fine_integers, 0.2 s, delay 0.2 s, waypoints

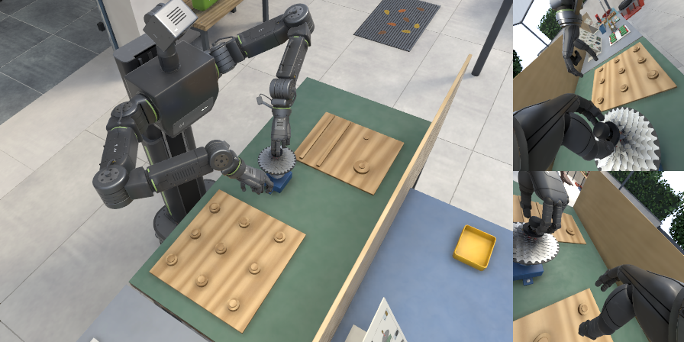R 513 -91 212, -1 0 -100, 76 65 0, 60, tips 12 3 105, 20 76 105, 5 76 105, -8 34 55, -18 33 50. L 438 98 191, 0 1 -100, -59 81 1, 34, tips 13 -16 105, 20 -62 105, 5 -62 106, -8 -34 56, -18 -33 50. Base. Camera 1067 -626 1259, -45 44 -78, 74 67 -4
51293,-9091,21199,-13154,-28475,23,5962,1242,348,10479,2017,7565,10539,512,7574,10492,-818,3427,5518,-1762,3302,4968,43763,9769,19126,-9732,29863,88,3361,1268,-1604,10470,2035,-6217,10534,527,-6234,10559,-817,-3356,5551,-1800,-3292,4970,0,0,0

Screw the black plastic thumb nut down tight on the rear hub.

51328,-9060,21206,-12925,-28566,-1,5929,1281,399,10476,2013,7582,10537,508,7591,10494,-823,3436,5468,-1820,3343,4933,43931,9532,19366,-22549,21695,-212,3429,1269,-1621,10469,2034,-6273,10597,525,-6185,10555,-819,-3346,5546,-1744,-3317,4855,17,46,0
